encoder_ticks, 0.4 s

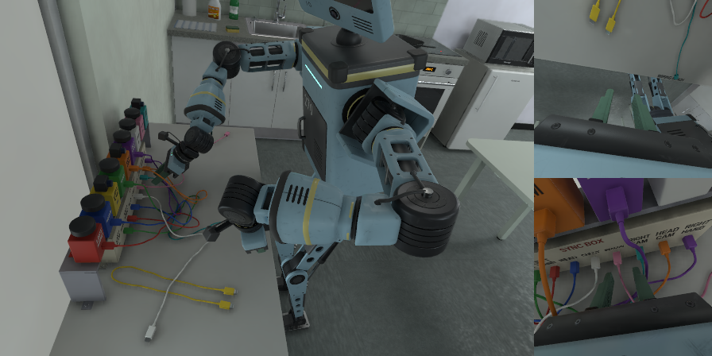R joints 100 1 -125 77 -135 57 -72, 591 -8 74, 67 -4 -74, -6 -100 0, 34. L joints 123 80 -122 111 -67 87 -154, 316 392 199, -32 -29 -90, 4 -96 29, 34. Torso joints 496. Base. Camera 465 895 798, -21 -76 -62, -98 17 13
3185,2063,622,2920,510,2698,1226,34,3449,2957,665,3308,1287,3033,301,34,496,0,0,2048

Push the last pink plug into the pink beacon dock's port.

3262,2208,615,3192,500,2764,1288,34,3449,2957,666,3308,1286,3033,302,34,496,0,0,2048
